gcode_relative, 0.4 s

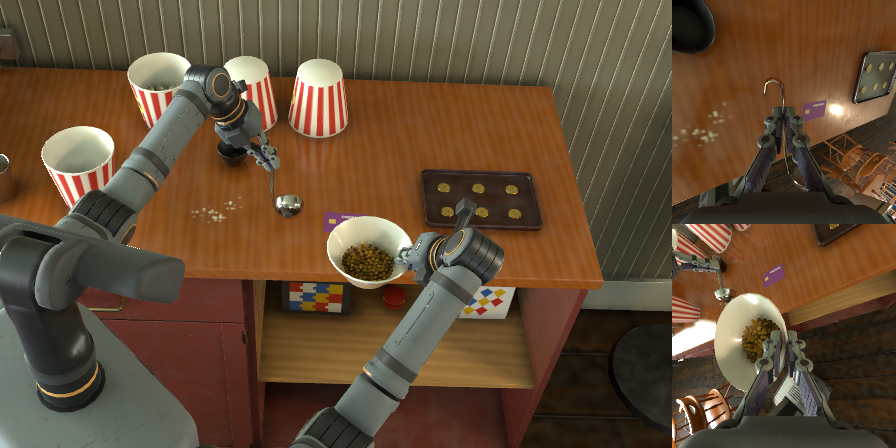R 635 10 1091, 22 62 -76, 44 -75 -49, 6. L 682 403 1009, 39 -26 -88, 62 -63 47, 3. Camera -90 -485 2125, 50 45 -74, 71 -70 4

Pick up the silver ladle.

T1 G91 G1 X0.0 Y0.0 Z0.0 A0.0 B0.0 C0.0 S0.3
T2 G91 G1 X-13.4 Y-20.5 Z21.4 A8.6 B-10.7 C-8.9 S0.1
